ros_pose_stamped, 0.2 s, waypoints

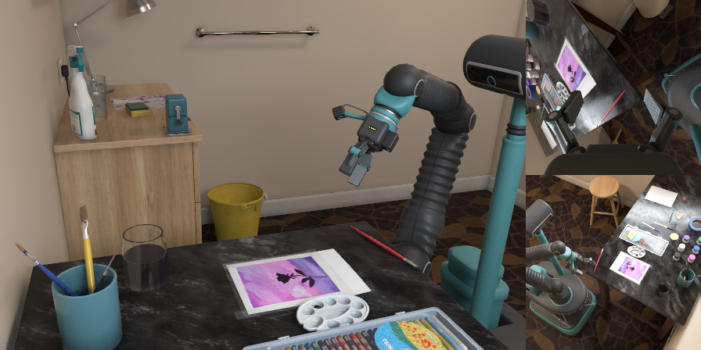R 320 124 97, 57 18 -80, -55 -65 -53, 95. Camera 773 969 465, -28 -89 -36, -96 30 1
pose: {position: {x: 0.3196, y: 0.1239, z: 0.0972}, orientation: {x: -0.876, y: 0.367, z: -0.239, w: 0.202}}
gripper: {position: 0.0954}

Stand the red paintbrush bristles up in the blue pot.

pose: {position: {x: 0.3178, y: 0.1486, z: 0.1031}, orientation: {x: -0.845, y: 0.441, z: -0.161, w: 0.255}}
gripper: {position: 0.0554}
